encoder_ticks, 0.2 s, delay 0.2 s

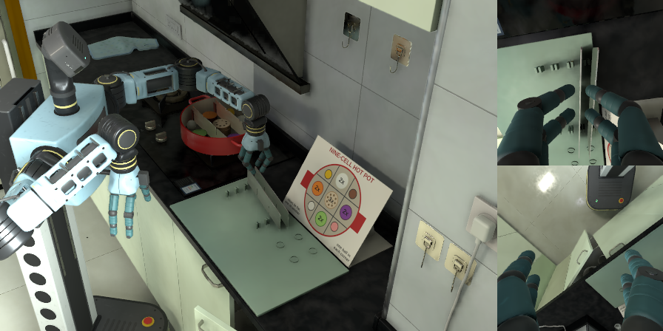R joints 144 74 -106 121 -58 112 142, 328 -291 339, 0 0 -100, 0 100 0, 112, tips 19 -66 131, 19 66 131, -19 66 131, -19 -66 131. L joints 89 47 -90 86 89 -89 -108, 533 248 120, 0 0 -100, 84 54 0, 13, tips 18 15 131, 19 -14 131, -19 -14 131, -19 15 131. Torso joints 685. Base. Camera 784 -1273 1213, -14 80 -58, 98 18 0
3685,2892,842,3428,1390,3328,3658,112,19,-66,131,19,66,131,-19,66,131,-19,-66,131,3061,2583,1020,3030,3062,1037,817,13,18,15,131,19,-14,131,-19,-14,131,-19,15,131,685,0,0,2048

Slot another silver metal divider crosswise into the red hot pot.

3685,2892,842,3428,1390,3328,3659,112,19,-66,131,19,66,131,-19,66,131,-19,-66,131,3028,2460,1015,2928,3032,1074,834,13,18,15,131,19,-14,131,-19,-15,131,-19,15,131,685,0,0,2048
